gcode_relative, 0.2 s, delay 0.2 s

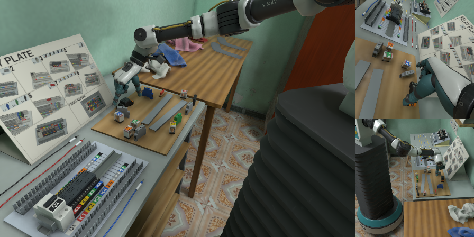R 335 -616 860, 0 0 -100, 93 37 0, 72, tips 15 -12 123, 15 105 124, 6 44 74, -10 40 66, -21 39 60. Base. Camera 506 146 1322, -38 -72 -57, -91 40 11

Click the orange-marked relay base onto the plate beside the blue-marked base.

M100 (base) -28.2 -22.7 2.5
